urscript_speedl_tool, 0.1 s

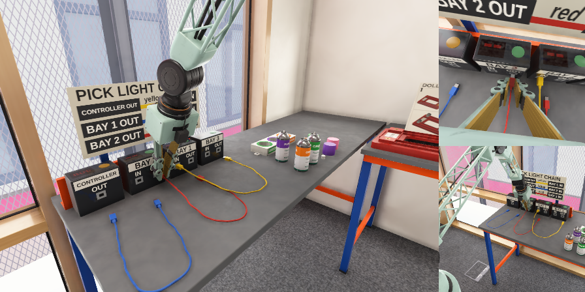R -193 342 680, -30 91 29, 70 0 71, 15. Camera 410, -1 35 94, 100 2 0

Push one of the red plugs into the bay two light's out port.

speedl(in_tool([0.035, 0.001, 0.017, 0.00, 0.00, 0.00]), a=5)
rq_move(255)
